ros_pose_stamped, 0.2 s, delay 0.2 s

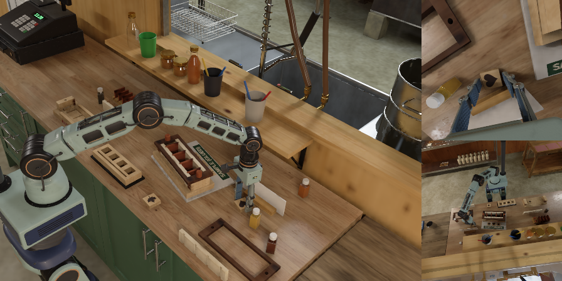R 569 -377 940, -1 0 -100, 28 96 0, 60. Base. Camera -349 -1091 2103, 57 55 -61, 72 -69 4
pose: {position: {x: 0.5695, y: -0.3770, z: 0.9400}, orientation: {x: -0.140, y: -0.990, z: -0.002, w: 0.003}}
gripper: {position: 0.0600}
base: {forward: 0.0000, left: 0.0000, turn_left: 0.000}

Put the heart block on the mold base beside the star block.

pose: {position: {x: 0.5696, y: -0.3771, z: 0.9399}, orientation: {x: -0.140, y: -0.990, z: -0.002, w: 0.003}}
gripper: {position: 0.0370}
